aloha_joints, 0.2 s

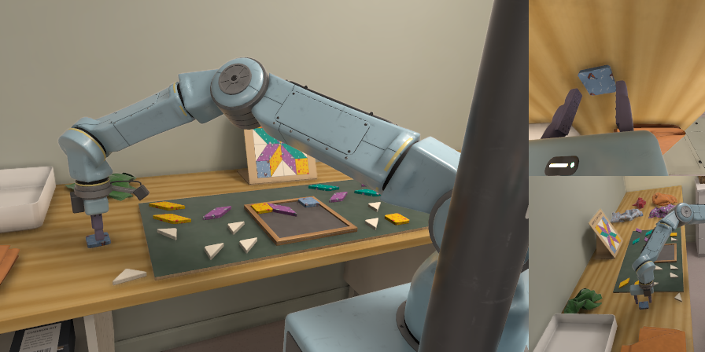R joints -28 69 38 57 -60 77 -56, 549 469 34, 0 0 -100, -99 -13 0, 52. Torso joints 435. Base. Camera -214 424 405, 87 -37 -32, -38 -92 4
[-0.497, 1.197, 0.660, 1.001, -1.056, 1.341, -0.978, 0.72, 0.435, 0.000, 0.000, 0.000]

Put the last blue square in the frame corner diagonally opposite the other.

[-0.499, 1.208, 0.657, 0.990, -1.056, 1.340, -0.983, 0.72, 0.435, 0.000, 0.000, 0.000]
